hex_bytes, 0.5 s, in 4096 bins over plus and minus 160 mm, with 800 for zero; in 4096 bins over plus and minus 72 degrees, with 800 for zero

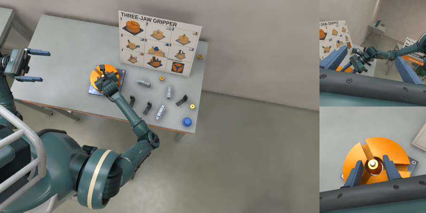R -314 992 439, -40 69 60, 83 0 56, 46. L -475 717 362, 100 7 -5, -5 -11 -99, 110. Base. Camera 1079, -1 97 26, 100 1 0

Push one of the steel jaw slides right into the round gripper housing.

8B48B26697DC7F482CA2E800800800800800800000800800800
